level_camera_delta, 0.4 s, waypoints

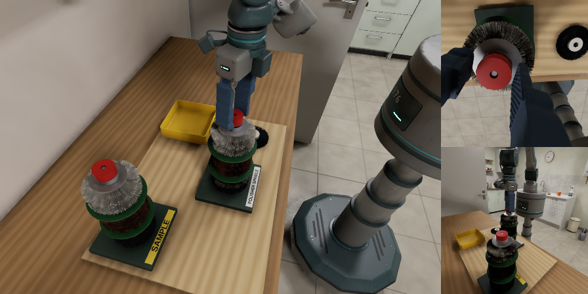R 45 339 416, 0 100 0, 58 0 81, 46. Camera 1443, 1 74 67, 100 -1 0

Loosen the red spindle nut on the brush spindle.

R508500483500605500500
